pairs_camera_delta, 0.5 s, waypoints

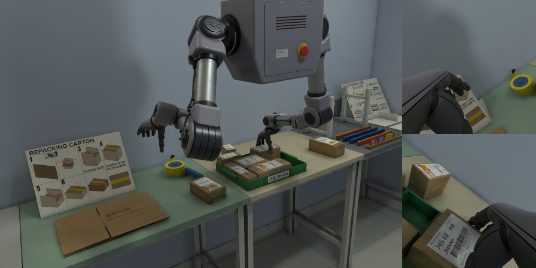R 353 80 1763, 6 95 32, -47 -25 84, 96, tips 15 -9 124, 26 103 125, 5 102 126, -16 102 122, -39 98 105. L -183 30 1298, -9 83 56, 49 53 -70, 96, tips 15 12 123, 26 -105 124, 5 -106 125, -16 -106 122, -40 -102 103. Base. Camera 1548, -6 -95 -32

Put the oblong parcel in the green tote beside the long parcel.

R: position x=+18 y=-47 z=-11 rotation rx=+0.4 ry=+4.3 rz=+1.4 grip=-1 thumb thumb_x=+0 thumb_y=-1 thumb_z=+0 index index_x=+0 index_y=+1 index_z=+0 middle middle_x=+0 middle_y=+3 middle_z=+0 ring ring_x=+0 ring_y=+2 ring_z=+0 little little_x=+0 little_y=+1 little_z=+0 | L: position x=+0 y=+0 z=+0 middle middle_x=+0 middle_y=+0 middle_z=+0
